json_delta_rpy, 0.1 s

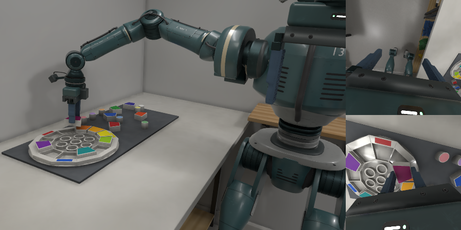R 249 -717 857, 4 -4 -100, -85 -53 -1, 41. L 478 51 1126, 0 0 -100, 0 -100 0, 110. Base. Camera 874 62 1215, -82 -48 -32, -52 85 7

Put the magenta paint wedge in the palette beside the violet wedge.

{"right": {"position": {"x": 11.0, "y": -0.6, "z": 0.9}, "rotation": {"roll": 0.1, "pitch": -0.7, "yaw": -8.3}, "grip": 0.29}}
